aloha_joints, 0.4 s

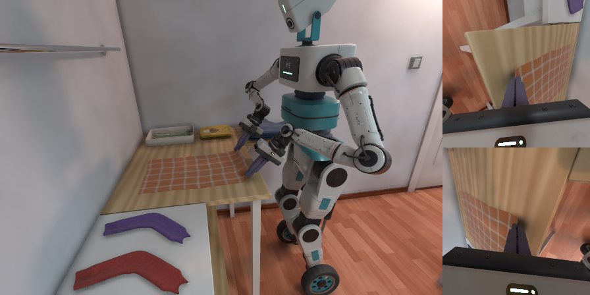R joints 41 53 -97 135 -5 -72 6, 359 -139 805, 62 17 -77, -78 1 -63, 2. L joints -2 44 -49 135 -4 -69 -29, 362 140 805, 62 -18 -77, 78 -1 63, 2. Torso joints 398. Base. Camera 563 1003 1322, -9 -91 -40, -99 13 -6
[-0.043, 0.769, -0.854, 2.348, -0.073, -1.200, -0.498, 0.02, 0.717, 0.923, -1.698, 2.351, -0.080, -1.256, 0.097, 0.01, 0.398, 0.000, 0.000, 0.000]

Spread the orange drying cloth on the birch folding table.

[-0.068, 0.777, -0.863, 2.370, -0.087, -1.216, -0.489, 0.00, 0.699, 0.926, -1.707, 2.371, -0.086, -1.278, 0.098, 0.00, 0.398, 0.000, 0.000, 0.000]
